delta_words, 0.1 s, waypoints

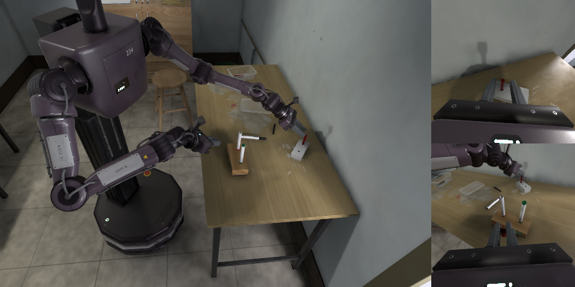R 25 728 740, 68 54 49, 59 0 -81, 12. L 427 791 882, 77 57 -29, -35 0 -94, 31. Base. Camera 1614, 2 71 71, 100 -3 0

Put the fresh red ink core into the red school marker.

R right 1 tipaway 0 close 12 L right 22 down 17 near 8 tipaway 0 close 11 B500500500
